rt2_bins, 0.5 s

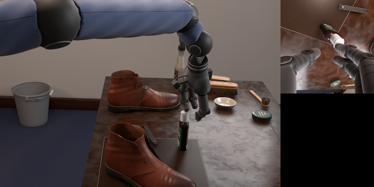R 1121 -462 918, 28 19 -94, 33 90 28, 30, tips 0 -27 177, 15 26 178, -15 26 178. Camera 77 -1238 1511, 66 65 -39, 71 -70 3

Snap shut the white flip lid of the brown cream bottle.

0 128 128 114 128 128 128 205 128 128 128 128 128 128 128 128 128
